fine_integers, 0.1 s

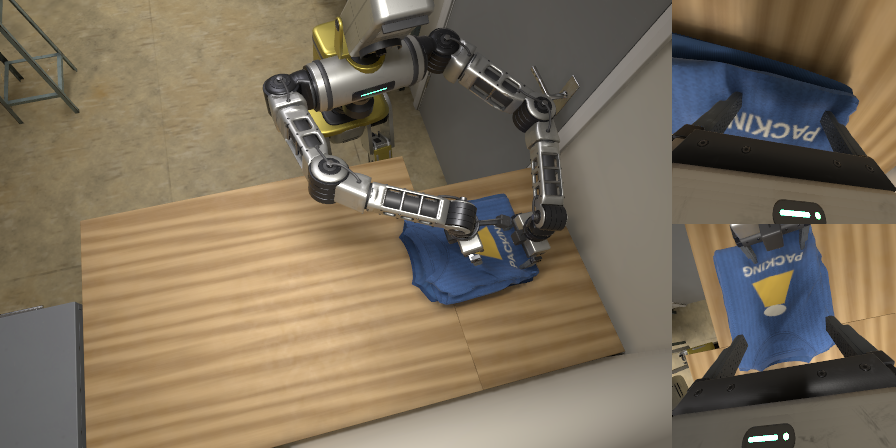R 533 97 210, 5 40 -91, 99 -13 0, 110. L 567 285 58, 1 0 -100, 99 -12 1, 110. Base. Camera 748 -375 1223, -34 16 -93, 36 93 3
53296,9698,21021,-21267,-18687,-4539,10971,56713,28534,5833,23433,20799,163,10976,0,0,0

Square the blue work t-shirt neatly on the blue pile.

55914,9198,20815,-21187,-18611,-4642,10971,56633,28352,5346,23572,20748,-39,11000,1,1,0
